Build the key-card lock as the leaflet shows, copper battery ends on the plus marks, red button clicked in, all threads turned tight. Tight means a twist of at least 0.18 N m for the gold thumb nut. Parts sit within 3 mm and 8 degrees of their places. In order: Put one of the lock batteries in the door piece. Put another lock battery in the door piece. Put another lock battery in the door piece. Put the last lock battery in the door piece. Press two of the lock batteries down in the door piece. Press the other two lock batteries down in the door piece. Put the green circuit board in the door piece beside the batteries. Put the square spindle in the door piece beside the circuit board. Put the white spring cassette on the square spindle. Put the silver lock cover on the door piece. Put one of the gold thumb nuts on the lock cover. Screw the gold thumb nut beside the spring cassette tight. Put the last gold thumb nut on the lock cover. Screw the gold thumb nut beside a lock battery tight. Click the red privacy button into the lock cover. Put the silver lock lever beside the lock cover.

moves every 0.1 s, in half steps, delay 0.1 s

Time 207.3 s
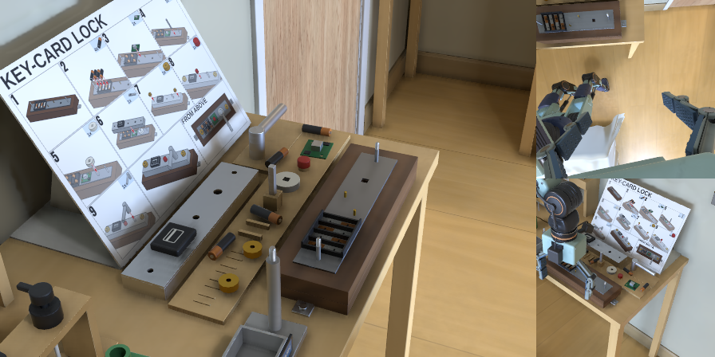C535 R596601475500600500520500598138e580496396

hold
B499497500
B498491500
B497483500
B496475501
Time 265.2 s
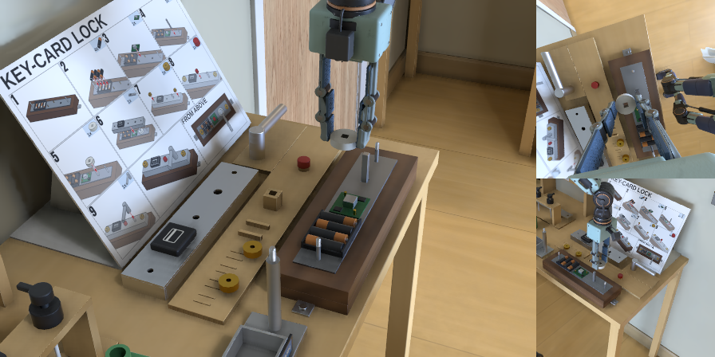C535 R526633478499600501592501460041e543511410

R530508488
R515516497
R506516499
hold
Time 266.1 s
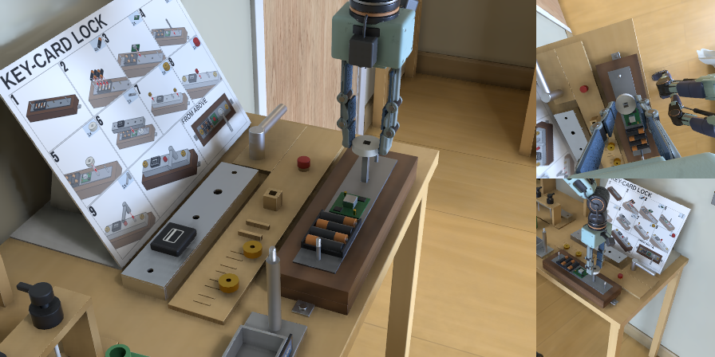C535 R530637477500600500592500460041e544511410

R500510500
R500508500
R500506500
R500504500
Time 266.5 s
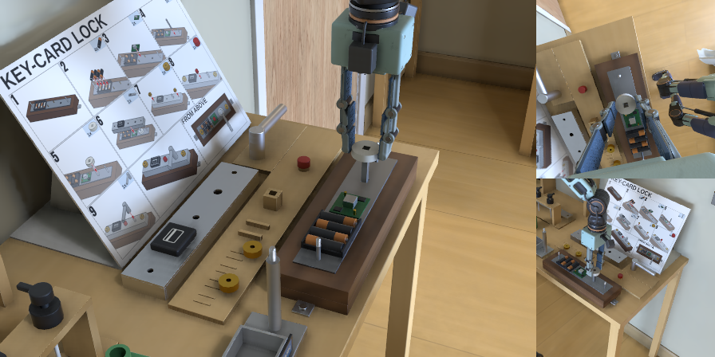C535 R530639477500600500592500460041e543512411

hold
hold
hold
R500512500
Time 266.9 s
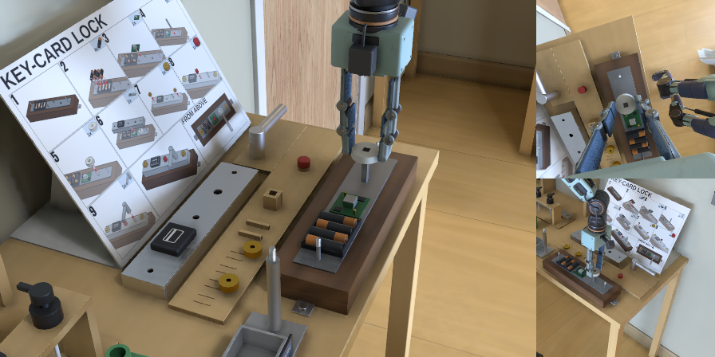C535 R530639477500600500592500460041e543512411

R500524500
R500528500
R500528500
R500530500
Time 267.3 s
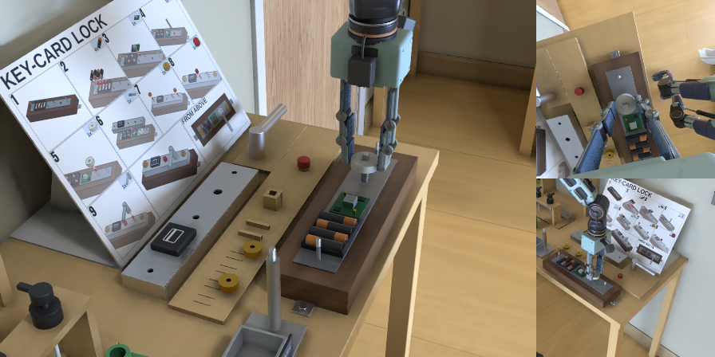C535 R530645477500600500592500460041e541514414

R500530500
R500522500
R500514500
R500508500502500501500
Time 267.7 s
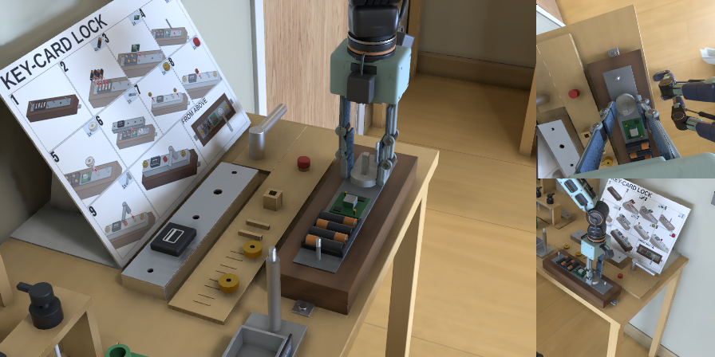C535 R530650477500600500592500460041e539517416

hold
hold
R500504500500500500510
R500504500500498500507
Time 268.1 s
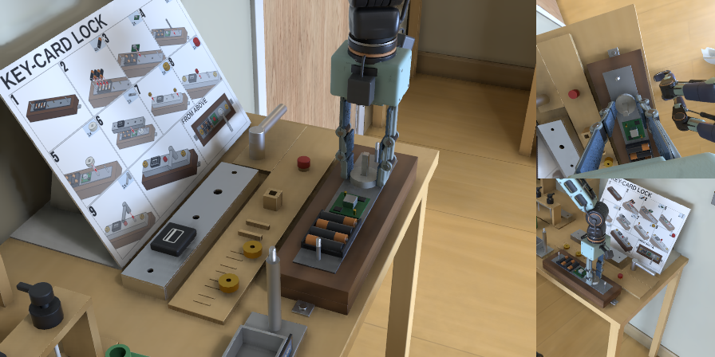C535 R530650477500600501592501460042e539517416

R500502500
R500498500500500500500
R500496500
R500482500
